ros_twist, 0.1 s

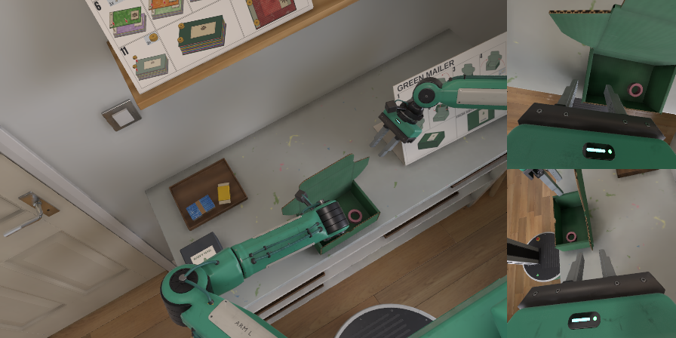R 591 -207 193, -2 63 -77, 100 3 0, 30. L 500 72 121, 29 1 -96, 3 -100 0, 53. Base. Camera 181 282 1186, 48 -12 -87, -47 -87 -14

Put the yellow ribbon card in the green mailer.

right_twist: {linear: {x: 0.000, y: 0.000, z: 0.000}, angular: {x: 0.00, y: 0.00, z: 0.00}}
right_gripper: {position: 0.030}
left_twist: {linear: {x: 0.038, y: 0.222, z: -0.009}, angular: {x: -0.01, y: 0.17, z: -0.05}}
left_gripper: {position: 0.056}
cmd_vel: {linear: {x: 0.000, y: 0.000}, angular: {z: 0.00}}
